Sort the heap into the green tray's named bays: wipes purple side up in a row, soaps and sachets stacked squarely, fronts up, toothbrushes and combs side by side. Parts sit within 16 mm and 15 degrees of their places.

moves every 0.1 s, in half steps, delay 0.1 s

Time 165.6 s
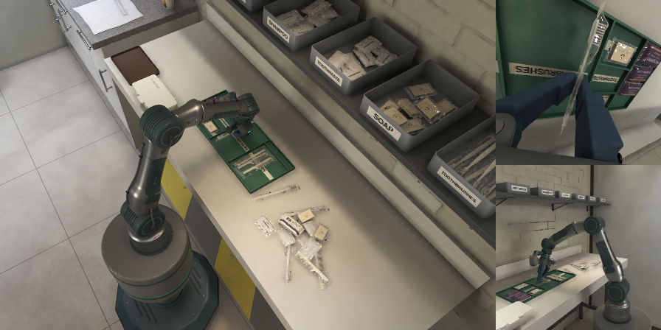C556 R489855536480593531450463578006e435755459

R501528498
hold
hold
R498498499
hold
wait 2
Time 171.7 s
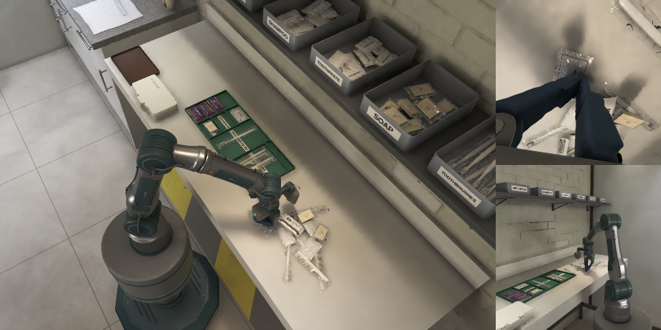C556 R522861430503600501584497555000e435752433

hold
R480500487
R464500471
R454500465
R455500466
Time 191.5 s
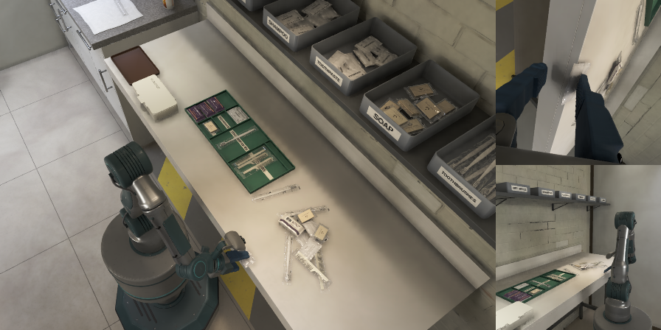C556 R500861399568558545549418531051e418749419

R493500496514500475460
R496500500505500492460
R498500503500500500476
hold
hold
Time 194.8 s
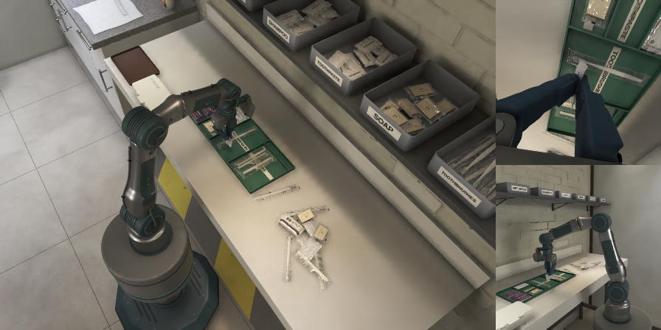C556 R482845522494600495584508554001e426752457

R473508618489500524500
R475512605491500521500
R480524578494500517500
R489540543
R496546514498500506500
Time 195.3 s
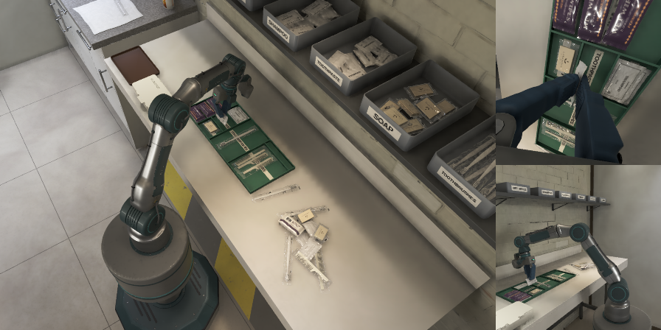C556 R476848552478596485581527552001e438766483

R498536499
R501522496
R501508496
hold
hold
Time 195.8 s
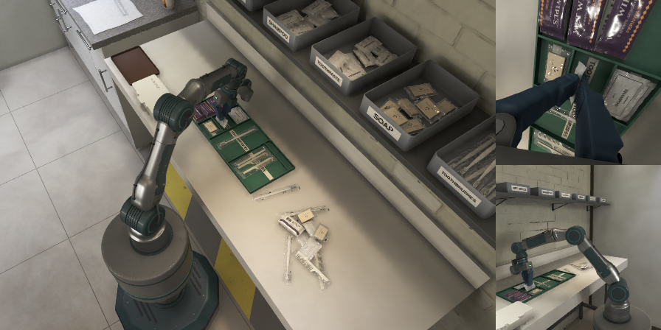C556 R475856554475596484580529552001e440770487

R499498497
hold
R501498496
R502498494
hold
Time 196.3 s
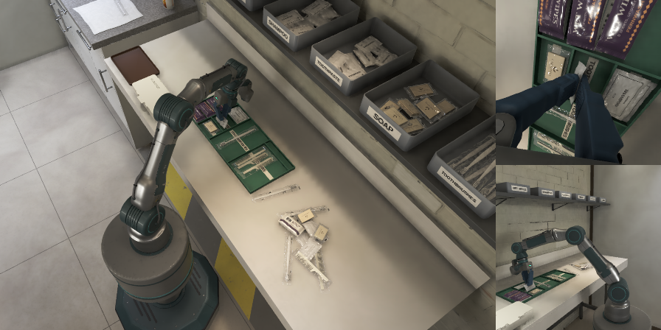C556 R476856553475596484580530552001e441770487

hold
hold
R499498497500500500506
hold
hold
hold
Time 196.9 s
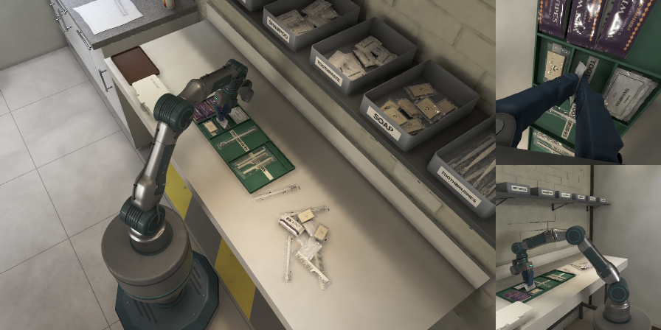C556 R476856553475596484580530552010e441770487

R499496497500500500534
hold
hold
hold
R504500501
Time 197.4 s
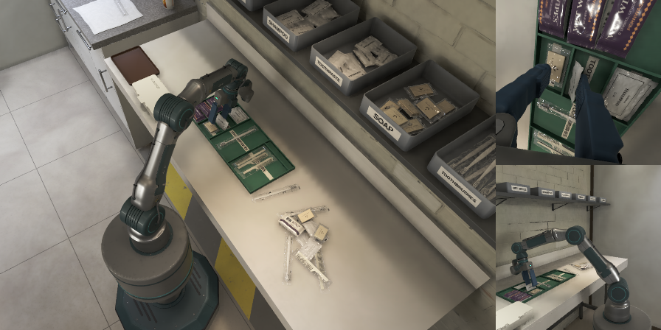C556 R476856553475595484580530552046e441770487

R512504508503500499500
R520504513504500498500
R523496513504502493500
R525492514508502488500
R525492514509500487500
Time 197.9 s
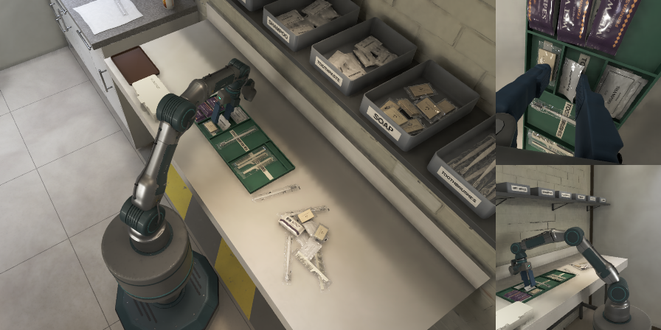C556 R479857556477596485581527552046e442771488

R520488510508498488500
R515476507505500492500
R499456497505500492500
R482440484509500487500
R469436475512500482500
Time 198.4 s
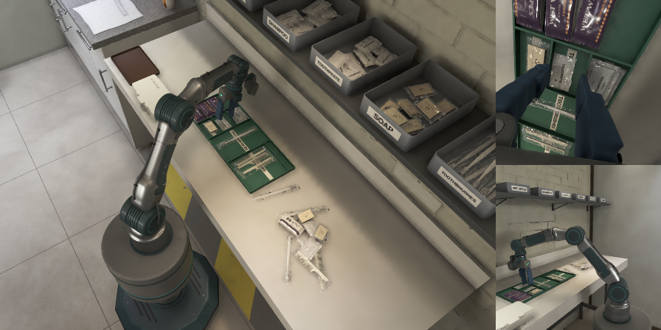C556 R484852559486599491583517553046e441769486

R464440472513500480500
R472460477511500483500
R486480488
hold
hold
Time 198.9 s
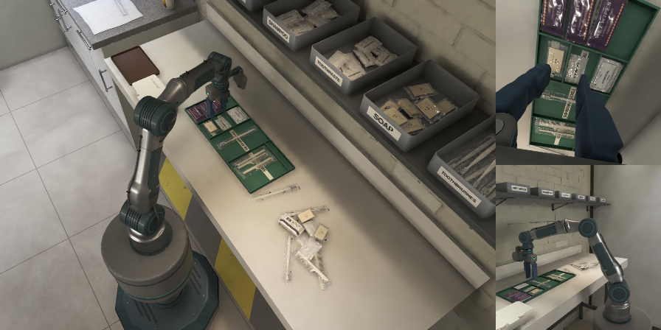C556 R477840554500600501584499554046e429758473

hold
R508496465500504500500
R520494432500508500500
R530492401500512500500
R536492388500514500500
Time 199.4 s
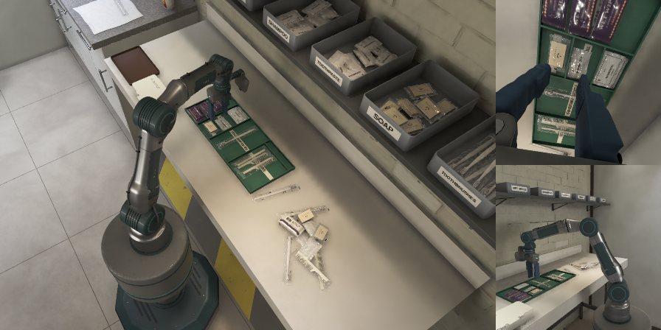C556 R479841548500600500586500552046e428756469

R539494381500514500500
R539494378500514500500
R538494378498514499500
R538494379498514499500
R539494379498516499500
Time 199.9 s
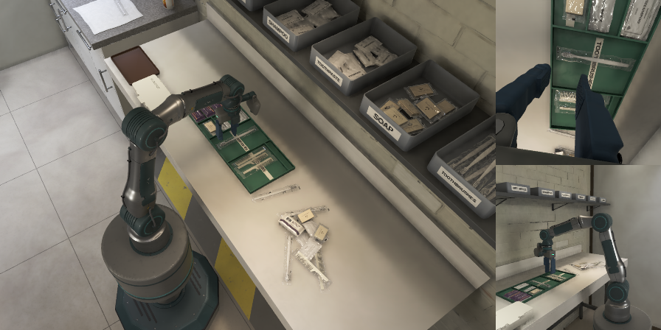C556 R489839518499600501591500541046e424751452

R540494380498516499500
R540494380498514499500
R540494380496514499500
R539494380496514499500
R538494380498514499500
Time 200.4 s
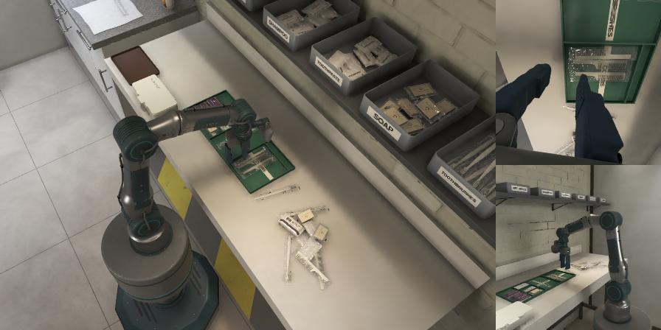C556 R499839487499600501596500528046e419749441

R539494380498516499500
R540494380496516499500
R539494382496514499500
R538494381498514500500
R537494378498514498500
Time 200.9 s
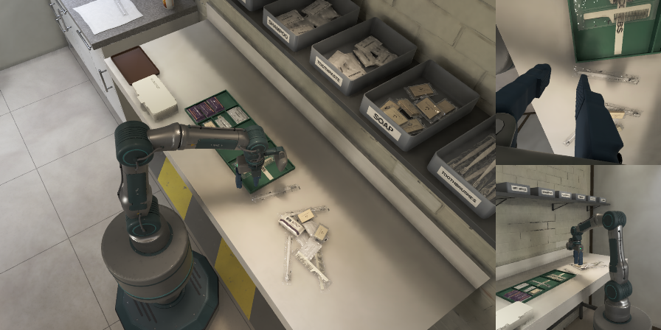C556 R509838456499600501599501515046e419749437

R538494378496514497500
R539494381496514500500
R540494381496516500500
R540494380498516500500
R539494381498514500500
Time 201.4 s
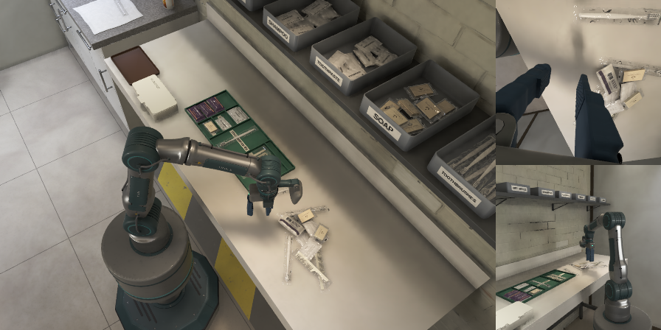C556 R519837425499600501600500502046e427750432

R537494382496514500500
R537494385496514498500
R531494402498512498500
R522496426498508498500
R512496461
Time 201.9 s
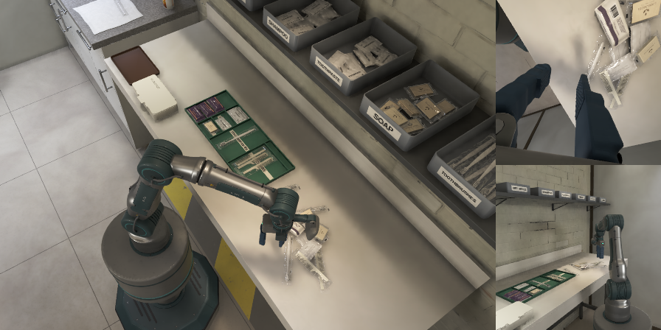C556 R529836396500600501599501489046e439754423

R503496488498502500500
hold
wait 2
R498498500
R498498502
R497498504
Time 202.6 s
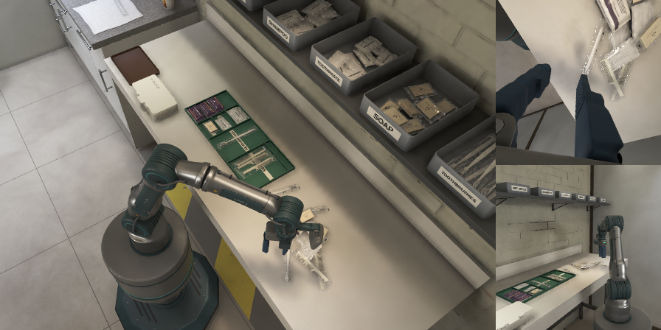C556 R531836391499600501599501487046e442755421

hold
hold
hold
R515524492500500496497
R534552484499500492500
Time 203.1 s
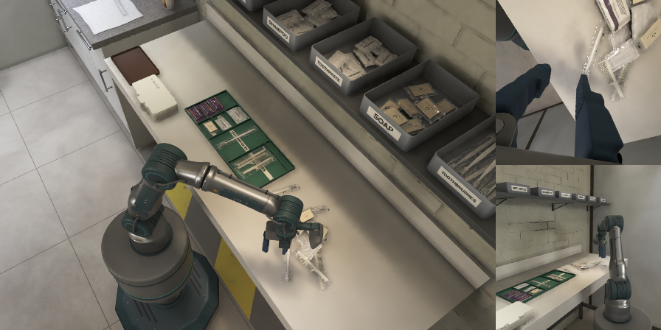C556 R530836391499600500599501487046e442755422

R548574478499502488500
R548576478497502488500
R532566484497500490500
R517556492
R504546498499500496500
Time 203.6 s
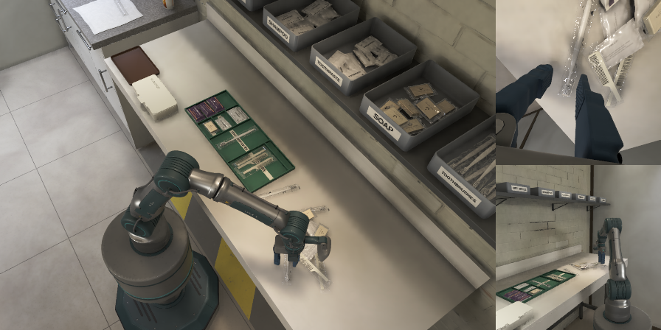C556 R541853387506600499599493487043e451759418

R500542500
R498524500
hold
hold
hold
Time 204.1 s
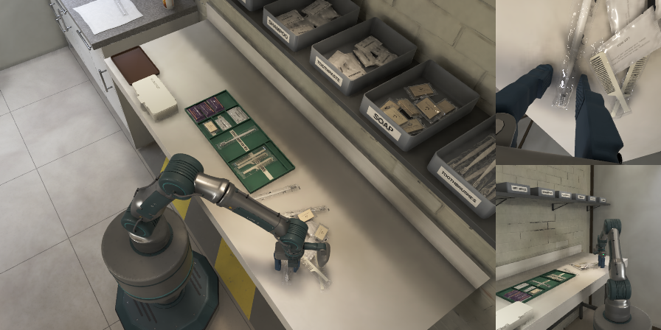C556 R542862386508600499599492487043e453761417

R496500501499500496491
R490500503499498496500
R472502506499482496500
R455502510500464498500
R440500507500452498500
R432500504500446500500
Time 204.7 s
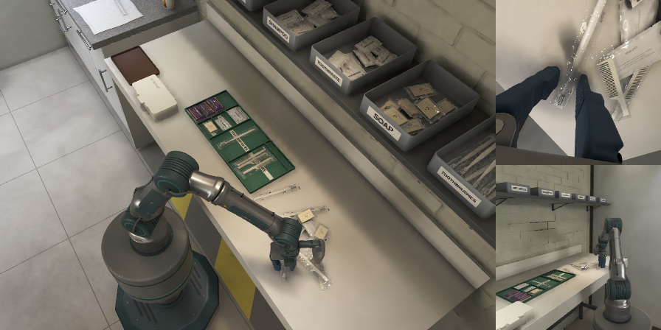C556 R537862387510599500599490499032e449759418

R432502498500444500500
R436502494500446500500
R439502486500452500500
R450502486500460500500
R468502488500476500500
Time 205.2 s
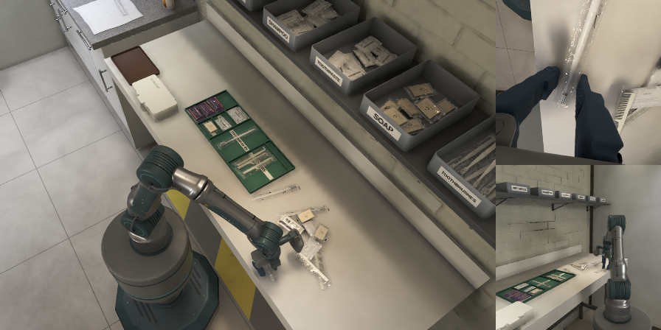C556 R522862387510599505589489544032e438754419

hold
R496502500499498502500
hold
hold
R497494501498500503506
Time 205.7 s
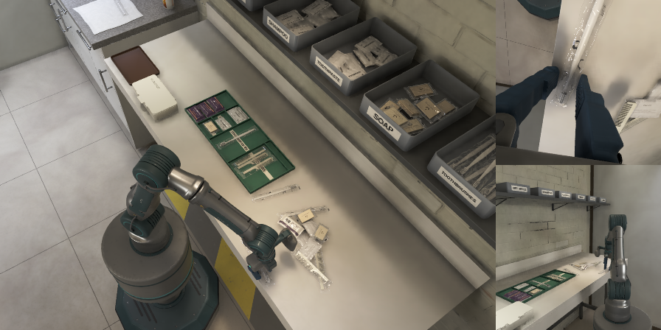C556 R518862386508600505584490554033e437753419

R499490502496500507500
R502488501495500504500
R498492503
R488496518
R479498536500500500500
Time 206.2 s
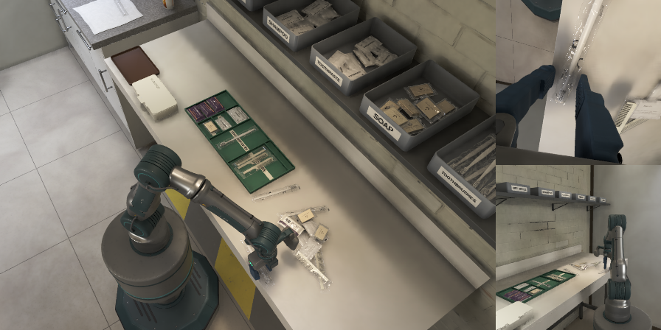C556 R518861386505600503584494554039e437754420

R475498546
R476500541500500500495
R480504523503500495500
R482506502505500492500
R474504485
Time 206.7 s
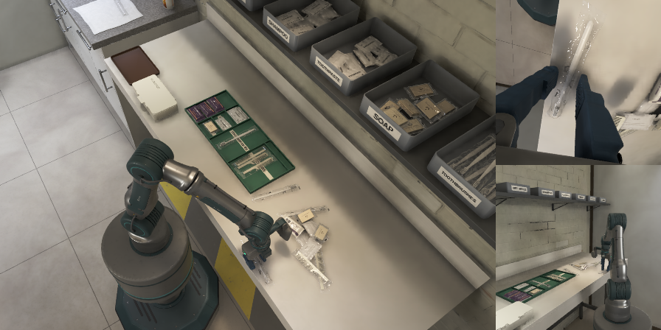C556 R513861395506600503584493554034e431751424

R465500480505500496500
R472502484510500488500
R484500492516500475500
R492500497521500468500
R495500497520500465500
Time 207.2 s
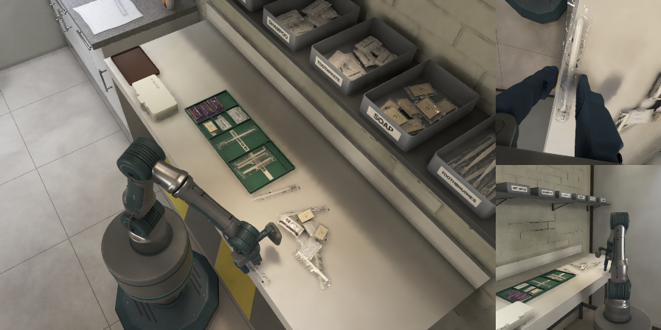C556 R508862392518598512582479553034e425750424

R497500498519500467500
R497500498518500471500
R498500499511500483500
R498500499502500494487
hold
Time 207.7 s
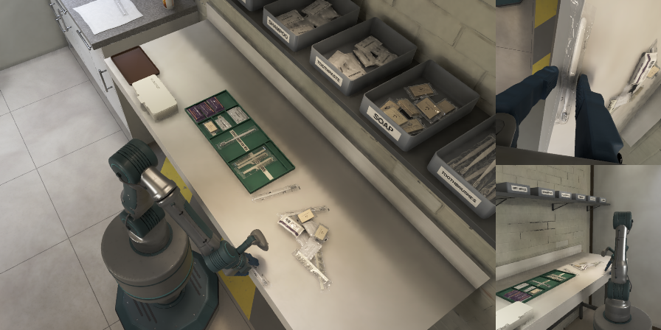C556 R508862392542586528573449546034e421749422

hold
hold
R498500499
R492500497
R485500493
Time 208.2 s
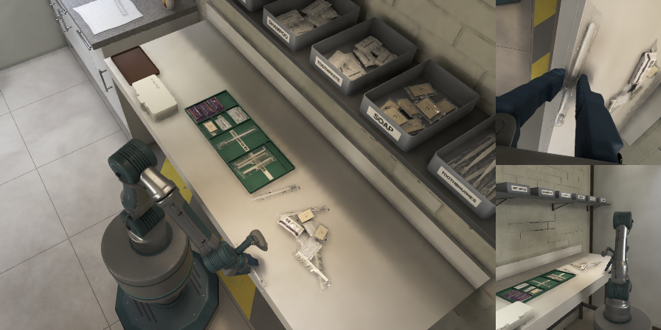C556 R508862391542586527573449546022e421749422

R485500493
R490500496500500500490
R496500500500498500479
hold
hold
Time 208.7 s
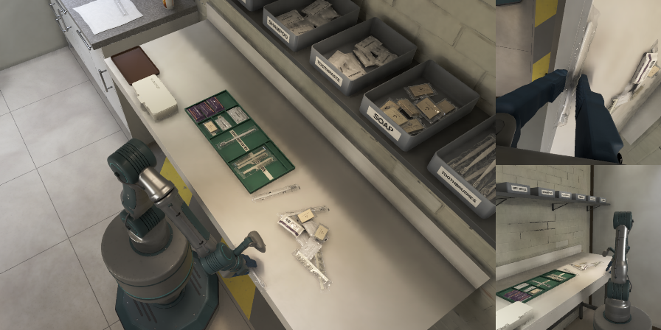C556 R506862390543586528573449546011e420749422

hold
hold
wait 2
R503468507493500510500
R509436520487500520500
R518418550483496522500
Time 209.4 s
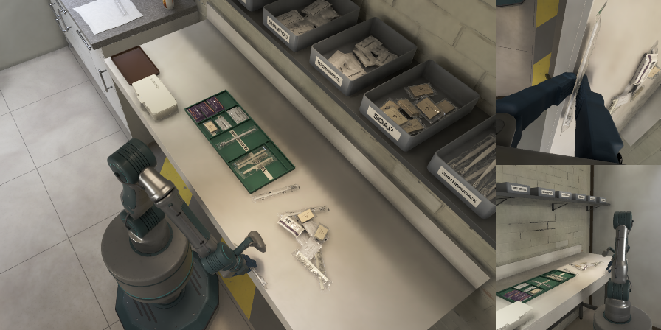C556 R506860390540588527574452547006e419749423

R519424577487490520500
R508448601491480513500
R491476615497470505500
R479494624503462500500
R474498625504460498500
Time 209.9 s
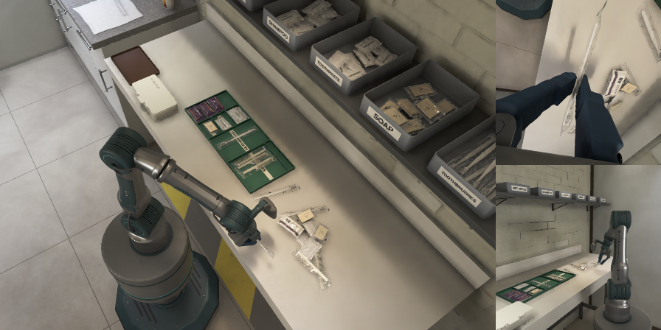C556 R509845411524595519572469562006e412748432

R474500626504460499500
R474500627504462499500
R476502627506462501500
R476500626506460498500
R475500625506460499500
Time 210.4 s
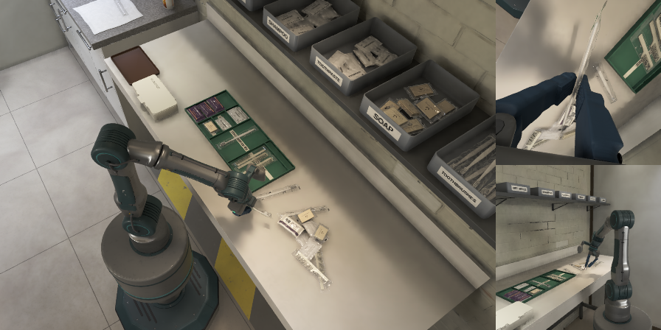C556 R503846443516595527547469582006e405748434

R473500624506460499500
R475502626504460500500
R475502626504460501500
R475500625506462501500
R475500626506462501500
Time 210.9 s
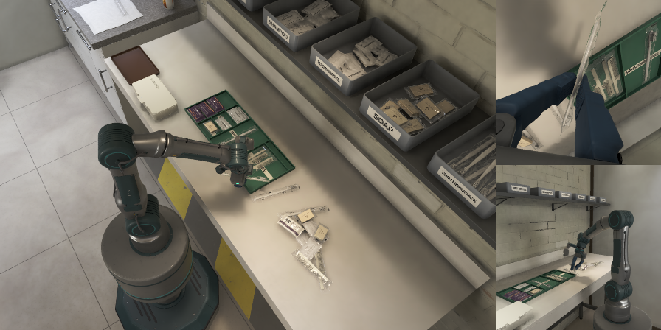C556 R497846475506595532516467593006e408748435

R476500625506460501500
R476500625506460502500
R475500625506462500500
R474500626506462501500
R474500625506460501500
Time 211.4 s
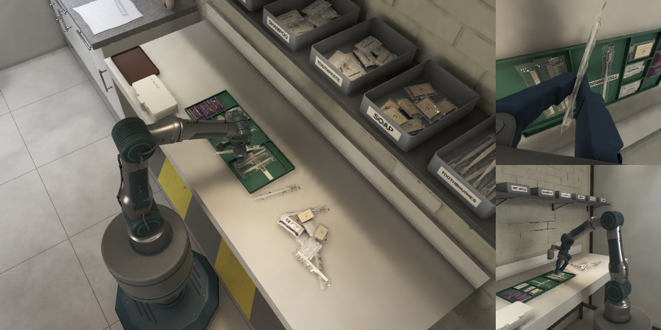C556 R492847507494594534484465592006e419749442

R476502622506460501500
R478502617504464501500
R480506606504468502500
R485518577504476502500
R491532545503484502500
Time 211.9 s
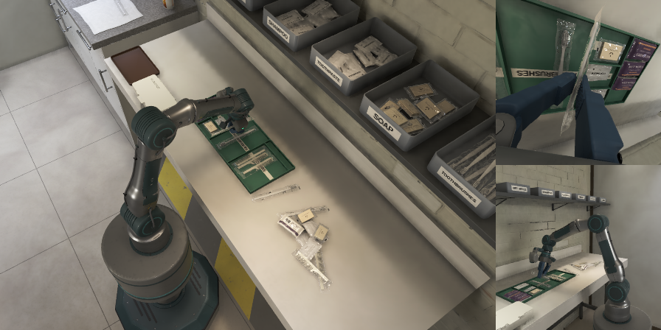C556 R486848538482593531455464582006e431754457

R496540518
R498542503
R499526497
hold
hold
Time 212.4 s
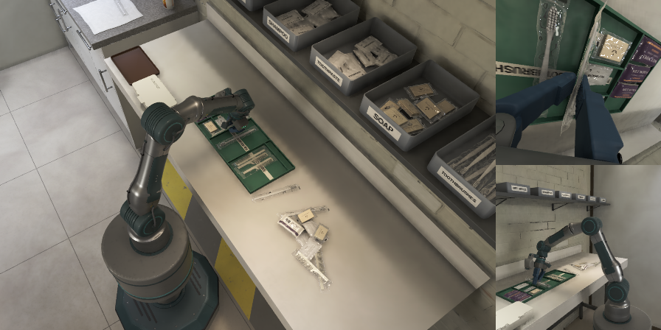C556 R485857544479593531450463578006e436757463

hold
hold
hold
R499498497
hold
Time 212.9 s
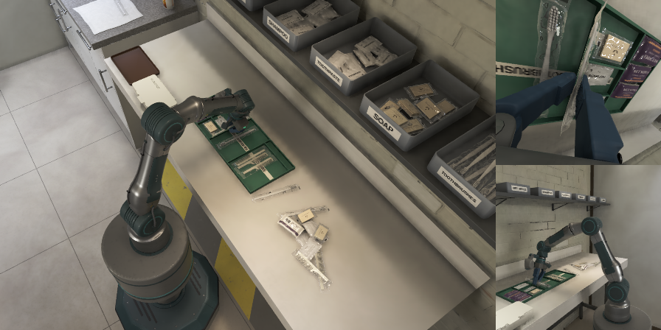C556 R485857544479593531450463578006e436757463

hold
R499498497
hold
R499498497501500498510
R499498497503500499508
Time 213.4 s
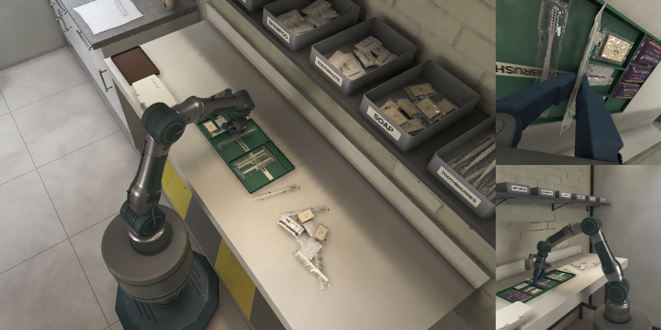C556 R485857544479593531450463578006e436757463

R499496497
R501496498500500500500
hold
R500488496
R502476489
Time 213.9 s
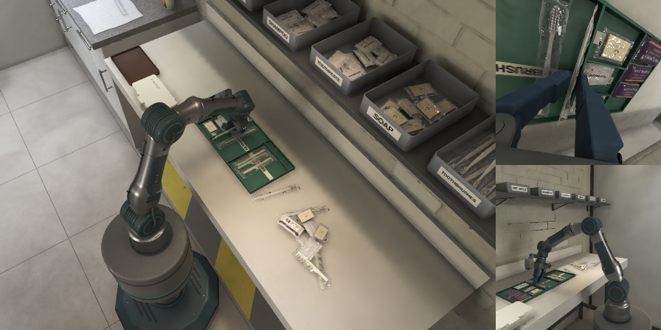C556 R485857544480593532450462578014e436757463

R505462484
R508454484497500498500
R508450484483500489500
R505450484463500476500
R503454488456500472500
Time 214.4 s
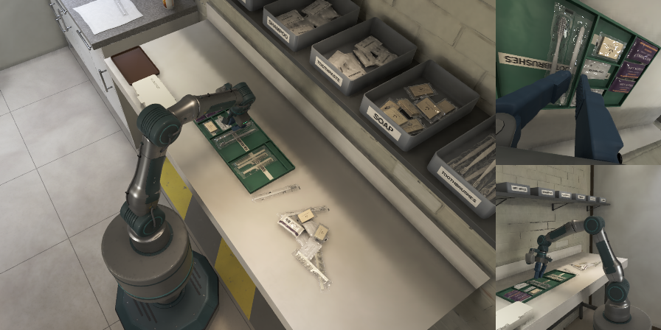C556 R487847540484596524448471580014e433755460

R504462491460500474500
R504476493473500483500
hold
R501496496
hold
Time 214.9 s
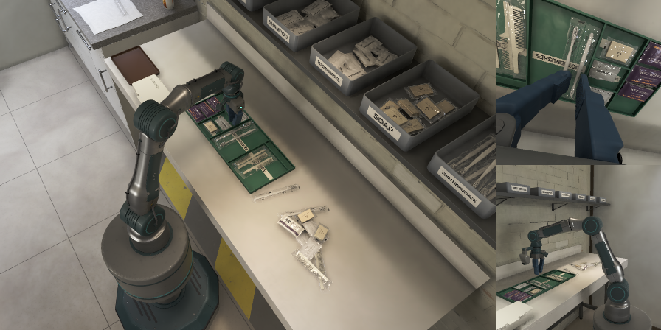C556 R488841539500600500446500584014e430756465

R499498497500500500531
R508498477500506500500
R518496447500514500500
R533494414502522501500
R541494394502526501500
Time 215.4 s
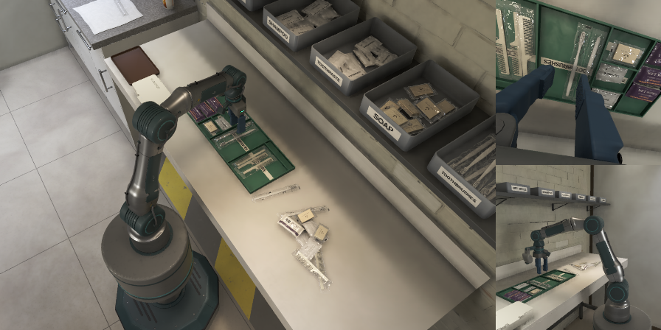C556 R491840532500600500451500587045e430755463

R545494386500530500500
R545494384498530499500
R545494382498530499500
R546494383498530499500
R546494382498530499500
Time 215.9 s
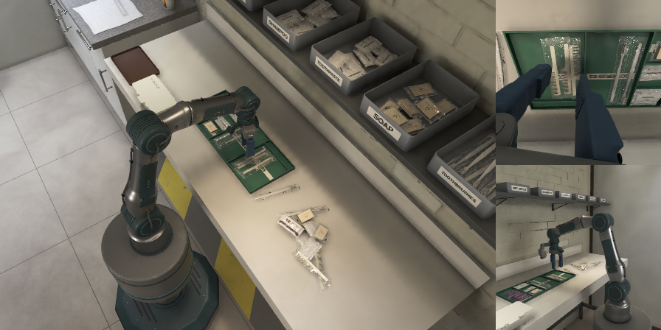C556 R503840502500600501476499597045e427751450

R546494383498530500500
R546494384498530500500
R545494384498530500500
R544494384496530498500
R546494384496532498500
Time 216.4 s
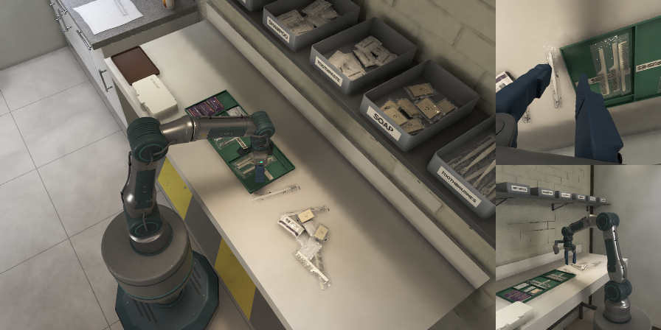C556 R515839473499600502503498600045e427750442

R546494383498532498500
R547494384498530500500
R547494384498530500500
R545494385498530498500
R544494383498530499500
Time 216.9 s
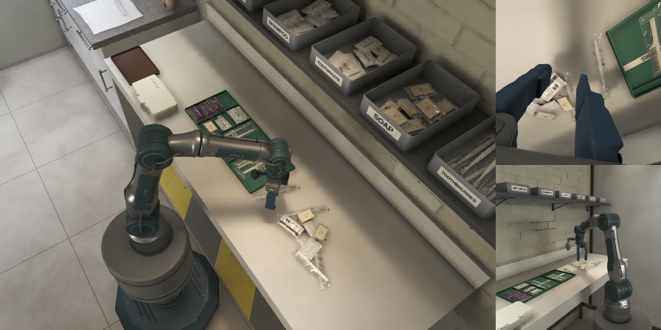C556 R527838443500600502531499595045e434751436

R545494385497530499500
R548496385497530499500
R547494385497530499500
R544492385497530499500
R545494386497530499500
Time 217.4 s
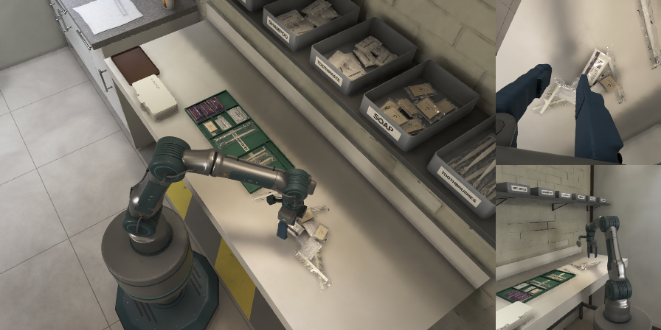C556 R539837413500600501555499583045e445756428

R545494386497530499500
R544494387497530500500
R538494401499526498500
R528496423499520499500
R516496454499512499500
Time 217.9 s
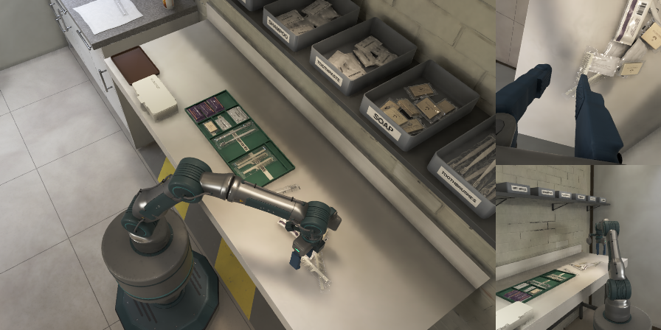C556 R550836385500600501574499567045e459765416

hold
R498496499
hold
hold
hold
R497498503
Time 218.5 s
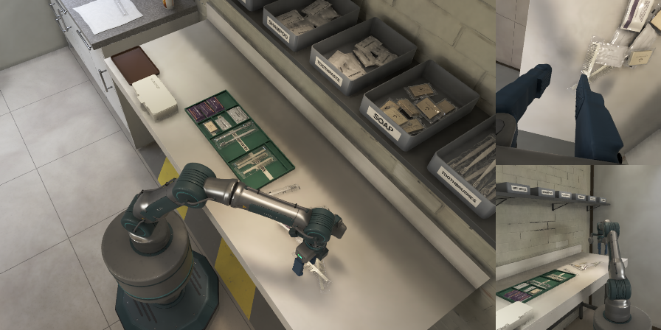C556 R552836381500600501577499564045e462767413

R496496505
hold
hold
hold
R512524510505500494497
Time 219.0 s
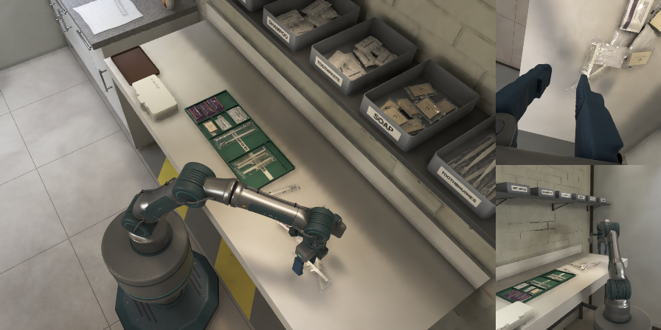C556 R552836381500600500577499564045e462767414

R527550523512500486497
R538570529515500482500
R536570528514500480500
R524562521510500485500
R511552512508500491500
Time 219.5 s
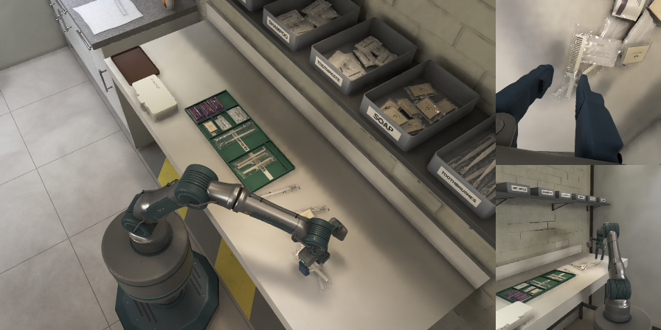C556 R560851387512599510576484563042e463768413

R502544504504500495500
R499540502
R499524502
hold
hold
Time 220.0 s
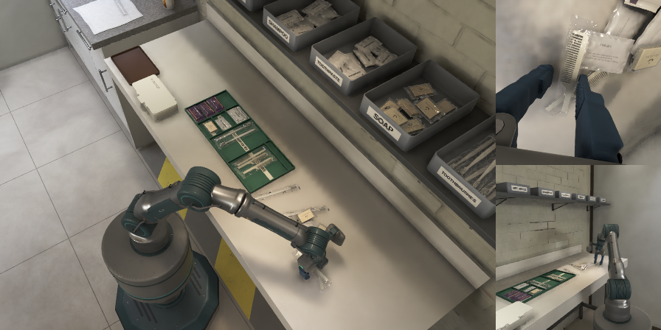C556 R561861388514598513575481563042e465770412

R497496497503500497492
R492496494504500493500
R482496484
R471496481
R470498477499498502500
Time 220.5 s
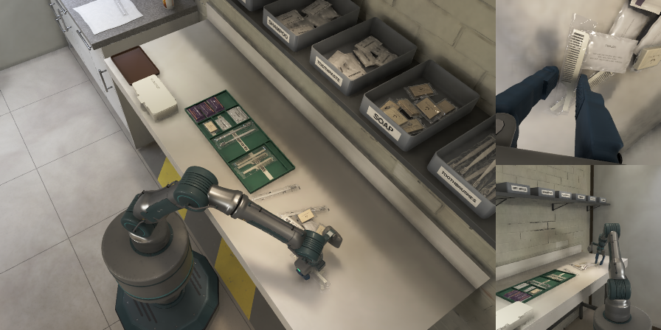C556 R559860386518597514575477563034e463768411

R471502478498500506500
R477502483492500509500
R484504491491500511500
R485504490491502511500
R479502482492504509500
